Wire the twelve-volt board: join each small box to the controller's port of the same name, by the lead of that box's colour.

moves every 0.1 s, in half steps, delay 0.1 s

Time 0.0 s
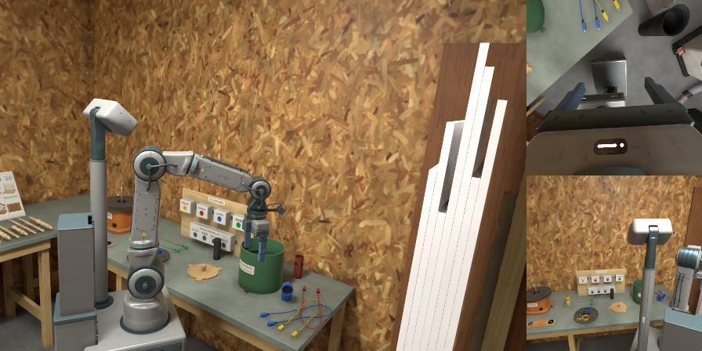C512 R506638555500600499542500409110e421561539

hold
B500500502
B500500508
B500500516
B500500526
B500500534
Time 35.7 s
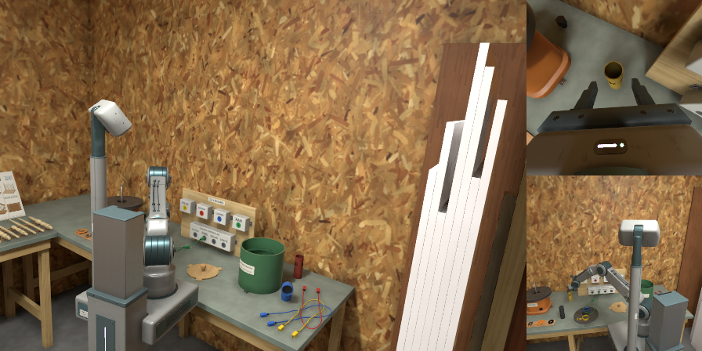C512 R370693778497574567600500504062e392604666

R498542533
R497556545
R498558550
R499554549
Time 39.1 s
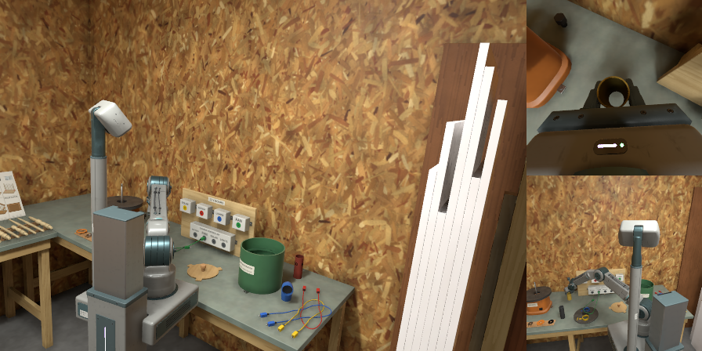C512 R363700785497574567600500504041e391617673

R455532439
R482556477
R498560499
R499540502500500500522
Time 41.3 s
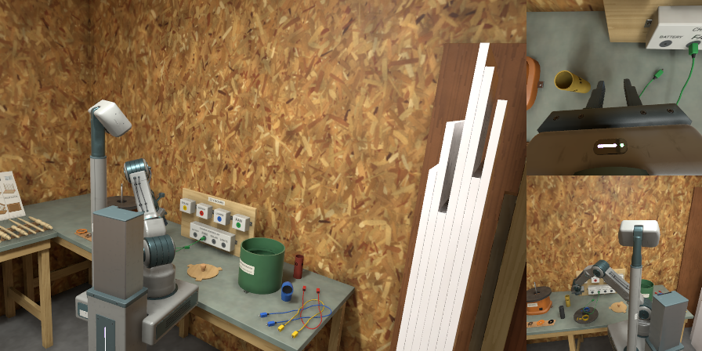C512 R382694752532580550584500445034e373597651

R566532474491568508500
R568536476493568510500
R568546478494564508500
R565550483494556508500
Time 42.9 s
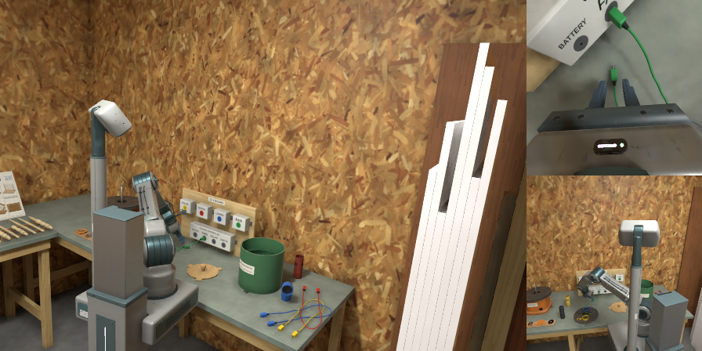C512 R410718746548587513527499404029e379614667

R522536507
R515526504
R510516503502500501497
R504508501502500501497
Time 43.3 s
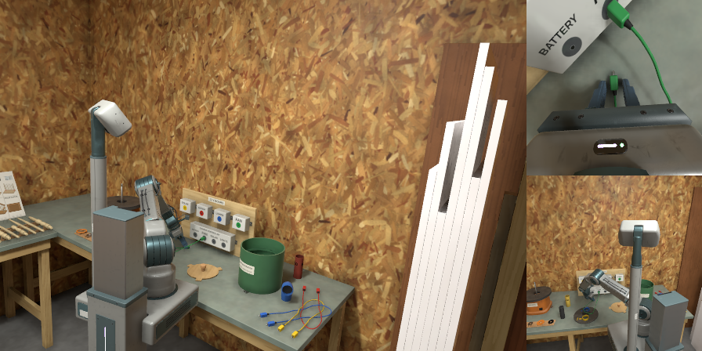C512 R414723747548587513527500404029e380618669

hold
hold
R500500500500500500474
hold
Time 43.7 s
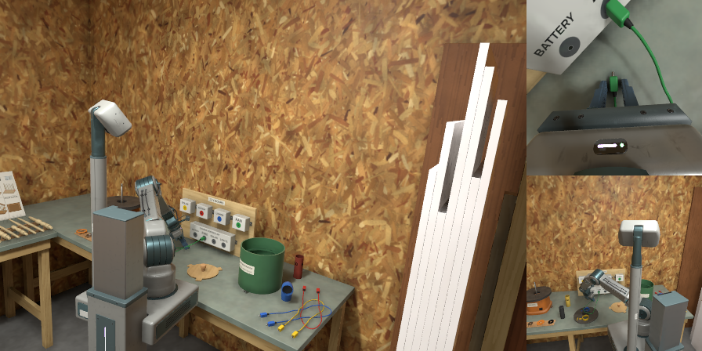C512 R414724747548587514527500404014e380618669

hold
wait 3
R500474497
R498448493
R494416485
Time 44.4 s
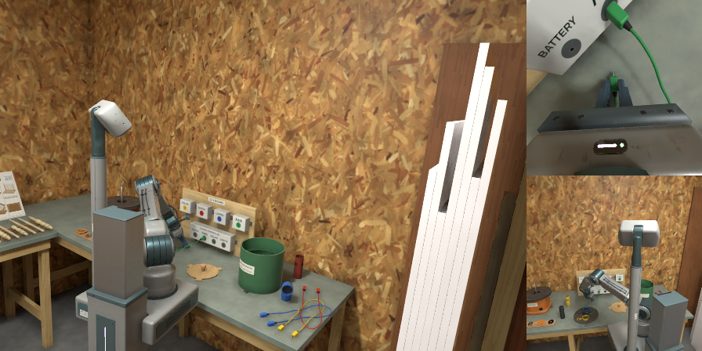C512 R414721747548587514527500404013e380617669

R491400476498496499500
R488386469498492499500
R487384463500488500500
R488384459500486500500
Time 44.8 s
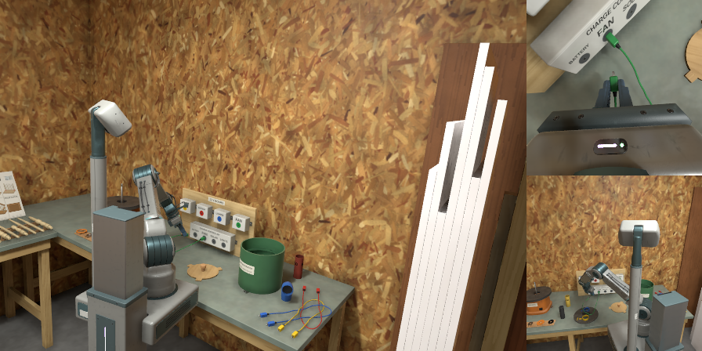C512 R412700742548587515530500405013e380603661

R489386454500484500500
R491386451498482499500
R495390449498480499500
R502392444500478500500
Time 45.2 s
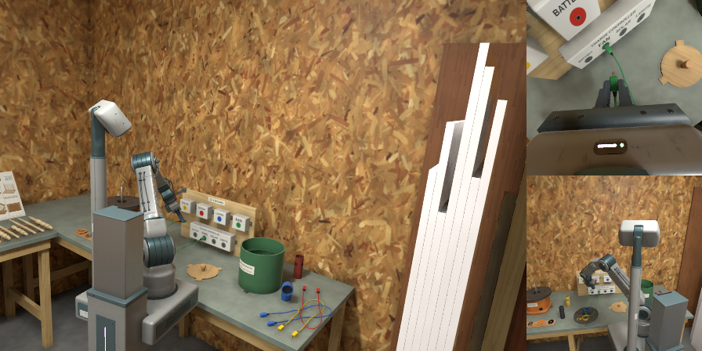C512 R409677733545587521542500409013e384586645

R511396438500478500500
R523402432500478500500
R538414429498478499500
R558432426498476499500
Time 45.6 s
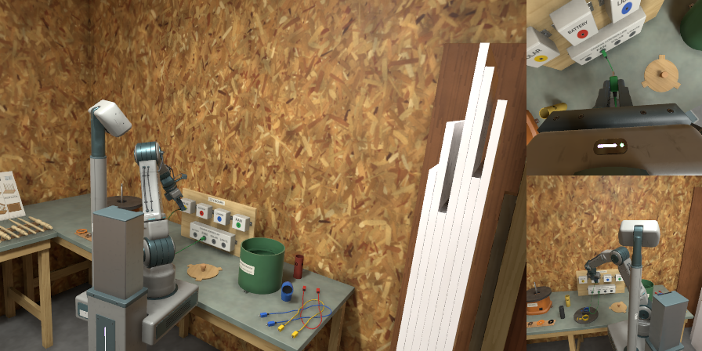C512 R413655718541586529558500418013e397568621

R576450427500476500500
R593478432500478500500
R600504439500478500500
R604528450498480499500
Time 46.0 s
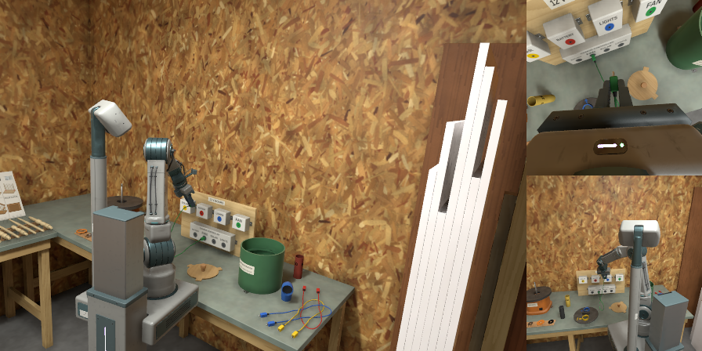C512 R428649706536586535569500428013e408563606

R606540461498480499500
R605552473500482500500
R602560483500482500500
R601566495500484500500
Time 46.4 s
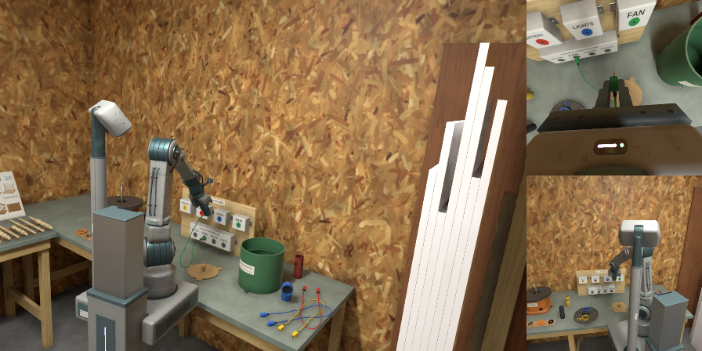C512 R449657699531587539578500438013e415562600

R598568508500486500500
R594562527501490498500
R585554540501494498500
R562538544
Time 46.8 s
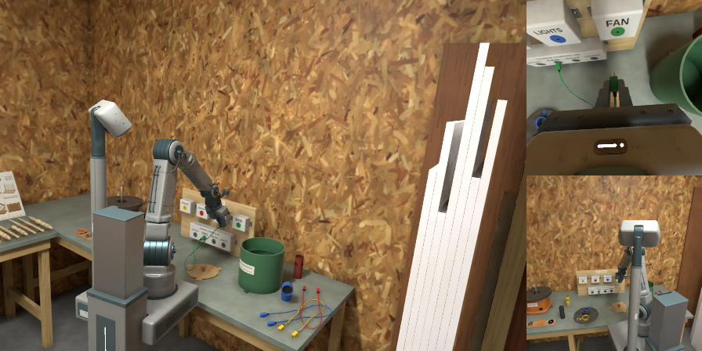C512 R468670701528587542583500444013e416565614

R541524538500498500500
R519508524
hold
hold
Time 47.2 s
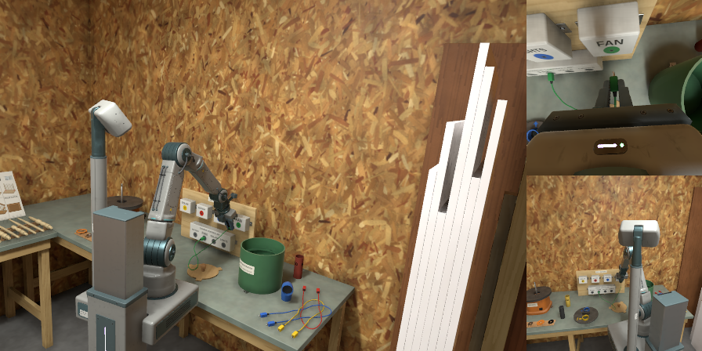C512 R476675708527587542584500445013e422569625

hold
hold
R511498516
R521498533
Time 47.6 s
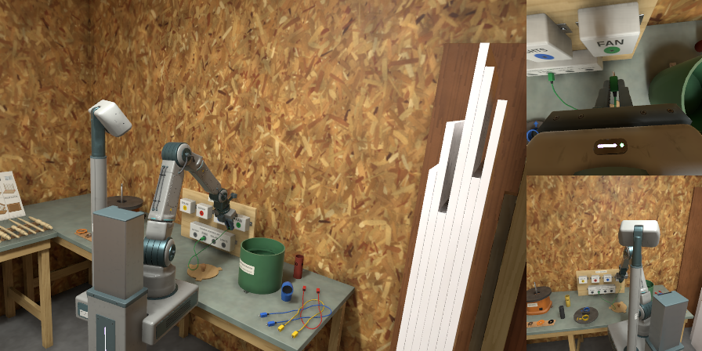C512 R476675708527587542584500445013e422569626

R526498539
R522498534
R517498527
R515500526
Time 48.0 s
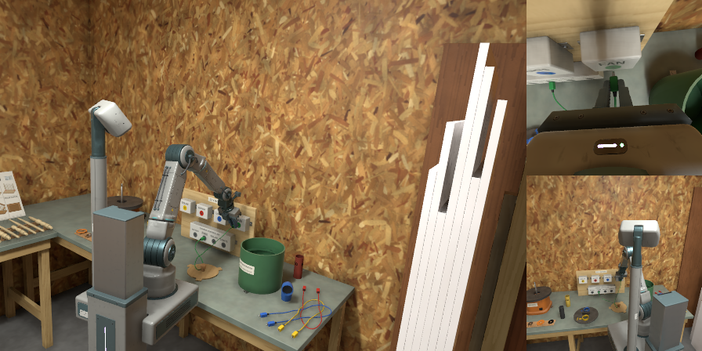C512 R480674715527587542584500445013e424571630

R517500527
R517498527501500498500
R515498524
R511498518
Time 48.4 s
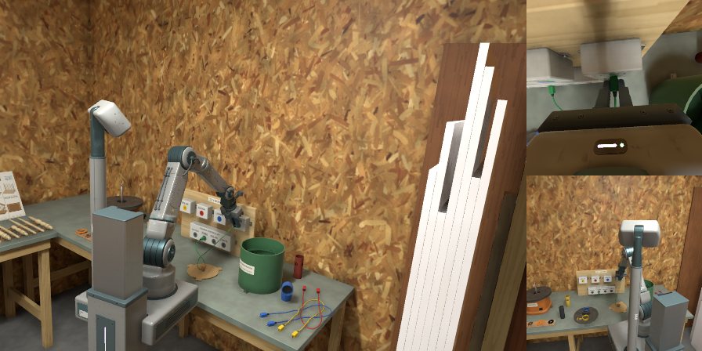C512 R482675718527588540583500445013e426574634

R504498508
R495498496
R495498494
hold
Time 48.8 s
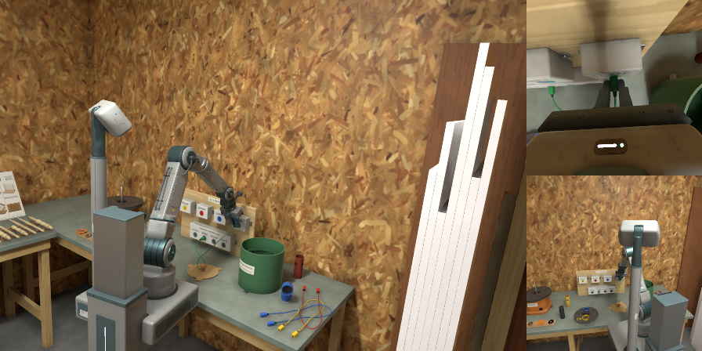C512 R482675718528587542583500445013e425573633

hold
R497496498500500500520
R498496499
R500498500
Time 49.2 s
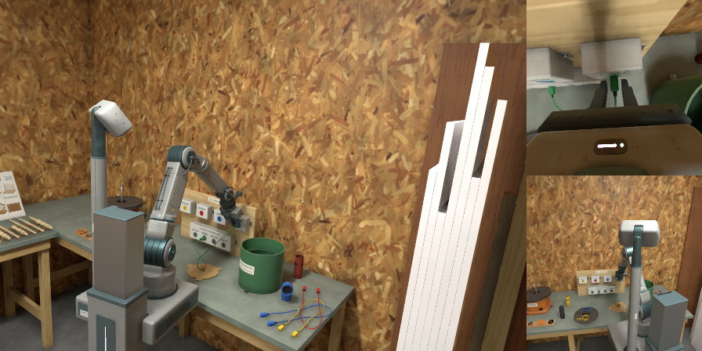C512 R482675717528586542583500445033e425573633

hold
hold
R500498500
hold
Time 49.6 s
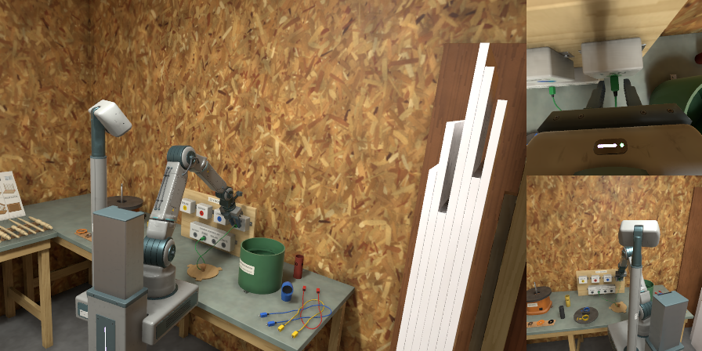C512 R482675718528586542583500445033e425573633

hold
hold
R495480486500500500504
R492458467500500500508
R493438435499498502500
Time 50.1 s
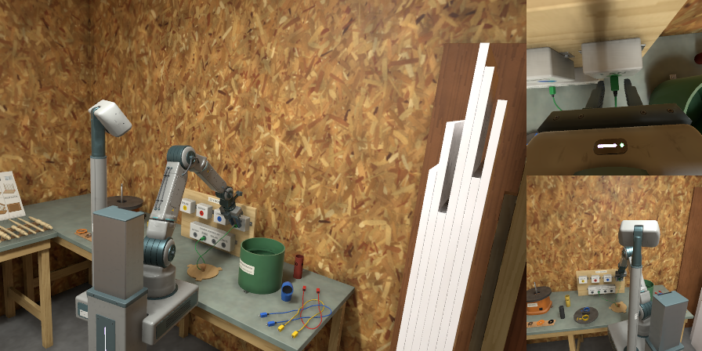C512 R482674717528586542583500445037e425572632

R501436411498496503505
R518444391495494504500
R531458381492492504504
R542472379491490506500
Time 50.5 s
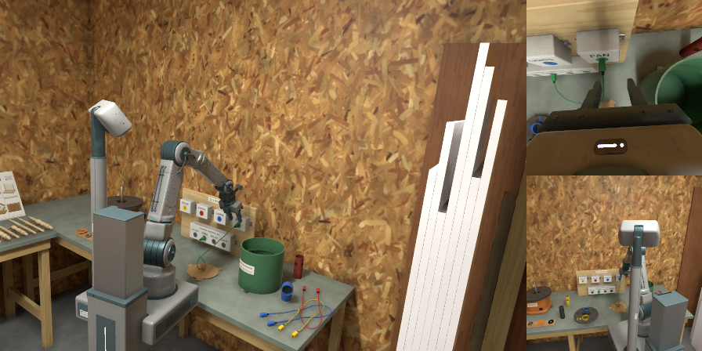C512 R482661701526587541585500447046e423565614

R552482379491488506504
R560492382488486506500
R566498384488486506504
R572502389486486505500
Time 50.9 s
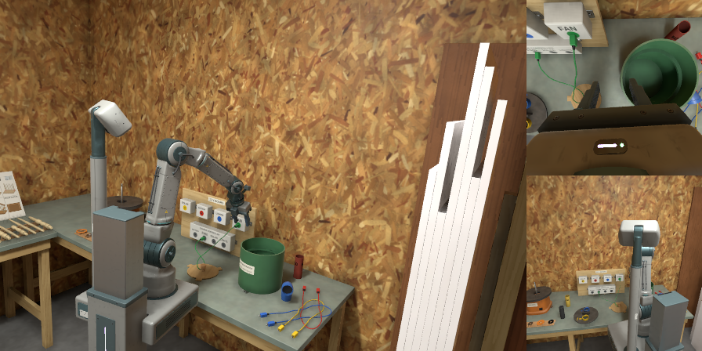C512 R492657676519591537589500454054e423563601

R577506393486486505504
R583512397486484505500
R589518404486484505504
R595524409488486503500
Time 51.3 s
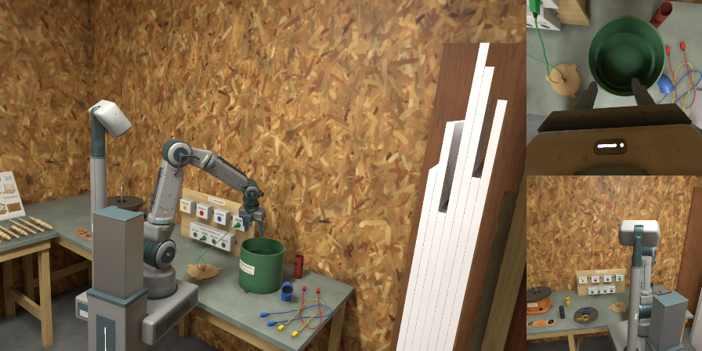C512 R507658655512594531593500463062e428563602

R599528417486486502500
R602538426488486503500
R603548435489488502500
R600566449490490500500
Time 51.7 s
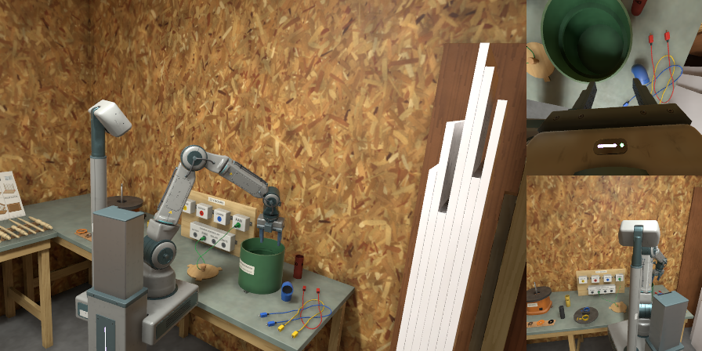C512 R527664637506597523596500473066e444569611

R589582464490490500500
R569598484
R550604497496496499500
R526588505
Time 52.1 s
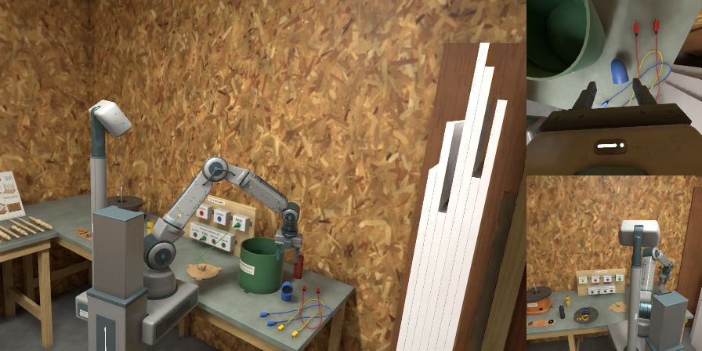C512 R546682629503598518598501480066e468583619

R513566510
R505534506
R500512503
R499500502500500500500
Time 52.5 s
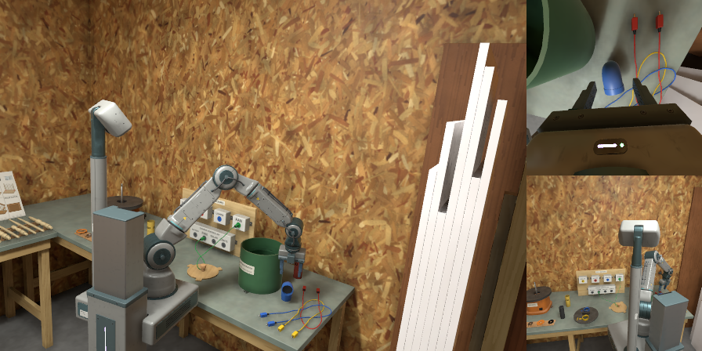C512 R548694630503598517598500480066e472587620

hold
hold
R496516499500492500500
R493538500500486500500
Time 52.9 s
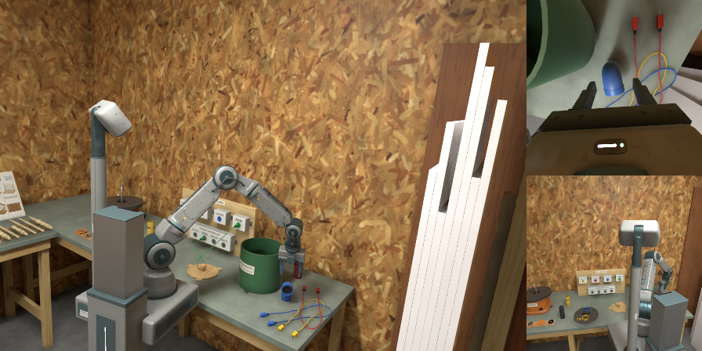C512 R548694630503598517598500480066e472588620

R490564503500484500500
R495576506500486500500
R496576509500490500500e530536513
R500566510
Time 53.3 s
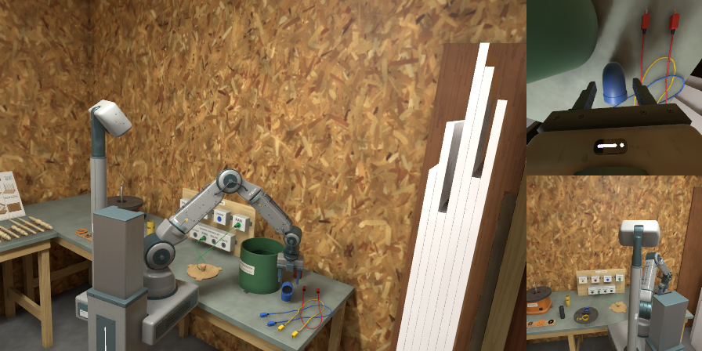C512 R547705631501598517600500490066e477592620

R498548509
R501530506
R500514503
hold
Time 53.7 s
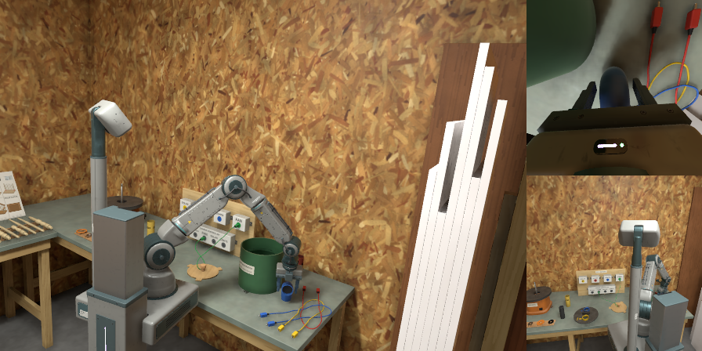C512 R547715632501598517600500492066e481597622

hold
R500498500500500500497
hold
R500500500500500500497
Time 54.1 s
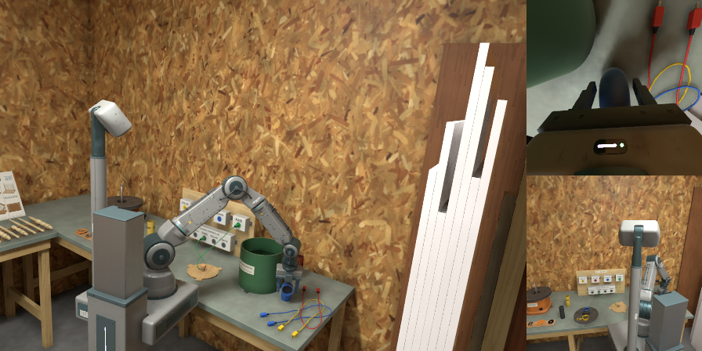C512 R547716633501598517600500492063e481597622

hold
R500500500500500500497
hold
R500500500500500500497
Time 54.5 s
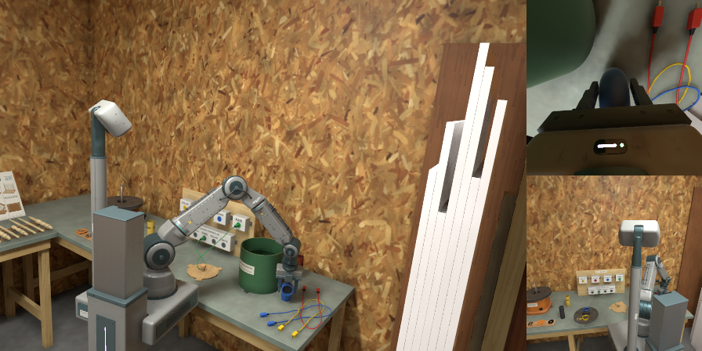C512 R547716633501598517600500492057e481597622

hold
R498500499500500500497
hold
R500498500500500500497
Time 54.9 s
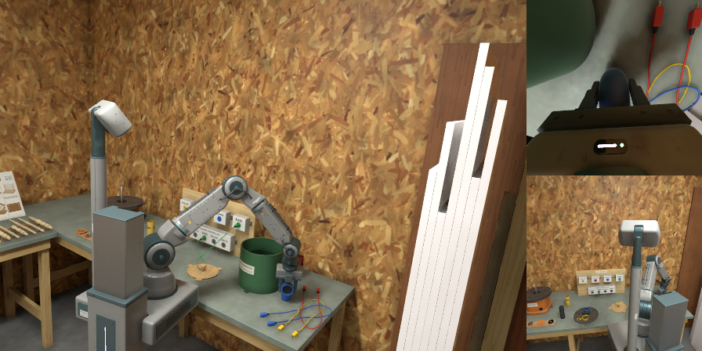C512 R546716633501598517600500492051e481597622

hold
R500500500500500500497
hold
R500500500
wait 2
R500478500
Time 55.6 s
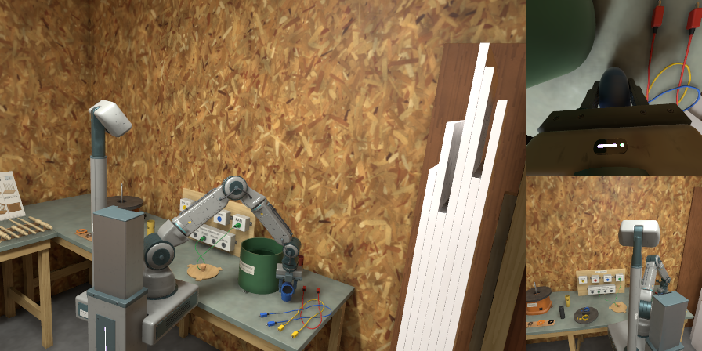C512 R547716632501598517600500492048e481597622

R500454500
R500424500
R499406502
R498386503
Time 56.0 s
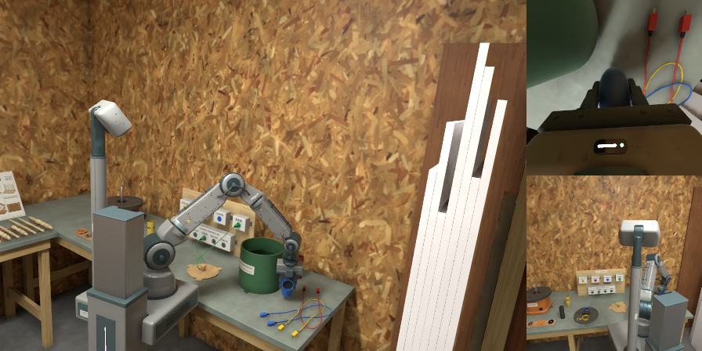C512 R547708633501598517600500492048e478593622

R497374508e448452494
R499370512500504500500e448456496
R499372522500510500500
R499376539500520500500
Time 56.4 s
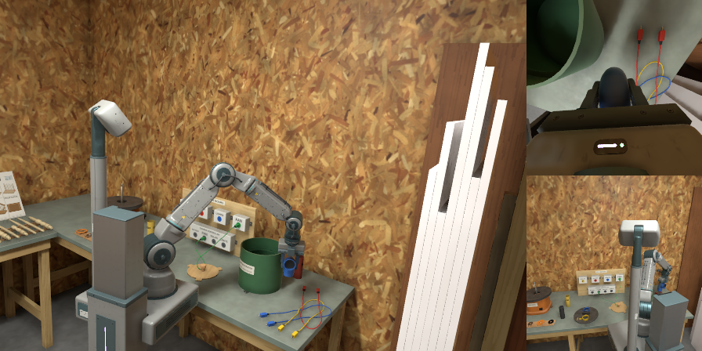C512 R546684634502598517600500491048e468584620

R498384556500530500500
R497402578499538502500
R497424595500544503500
R496446609502546501500
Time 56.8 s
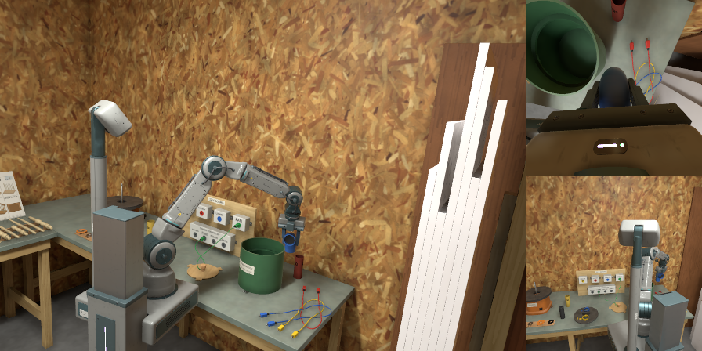C512 R546660644505599516596500472048e459579622

R496462616500548500500
R494476620500550500500e490532567
R494488622500552500500
R490500624502550501500
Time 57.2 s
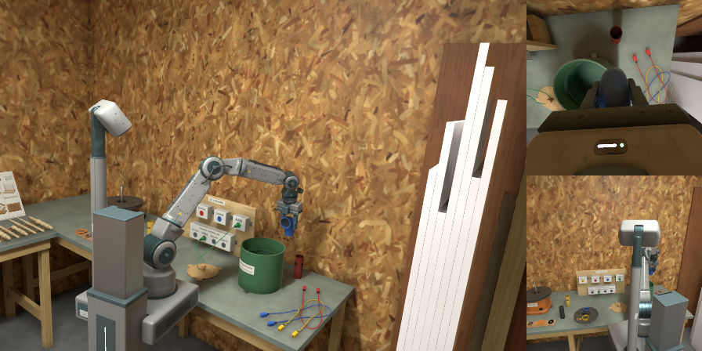C512 R546651667510599514582500442048e456583632

R488508623502548501500
R488524620500544500500
R489544616500542500500
R489570602500536500500
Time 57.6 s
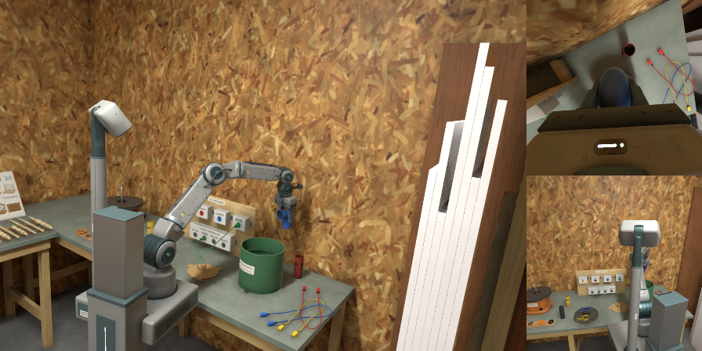C512 R543654695514599509555499417048e457597650

R490590584502528501500
R494610562503516500500
R497622545
R498628526e500552537
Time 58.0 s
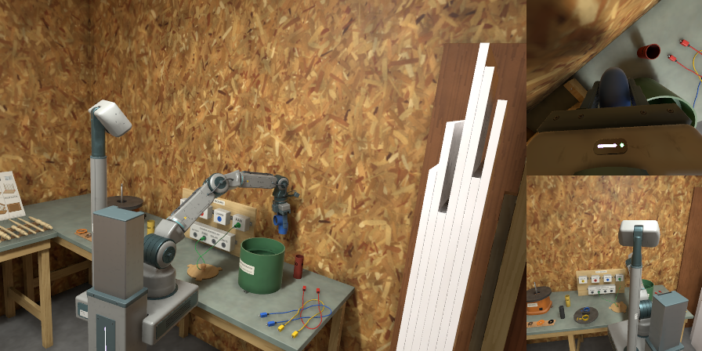C512 R542670710515599507541500409048e459607657

R497628518500500500500e501552533
R499626512
R501620506
R502604501
